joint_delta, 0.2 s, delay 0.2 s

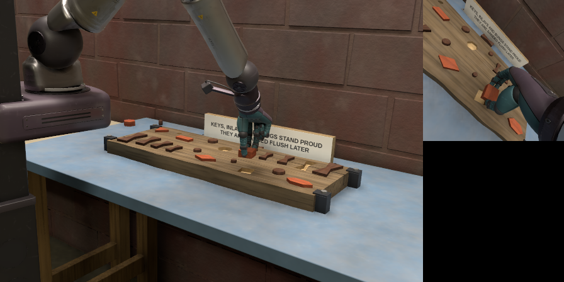R joints 70 55 40 106 12 13 -82, 485 -205 103, 0 0 -100, 93 38 0, 32, tips 15 22 124, 23 69 125, 6 69 125, -11 43 56, -22 42 51. Torso joints 811. Base. Camera -400 -976 444, 67 69 -27, 72 -69 3

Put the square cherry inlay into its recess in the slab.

R500526499497495482492485t503530489i498484496m500485495r500500500l500500500
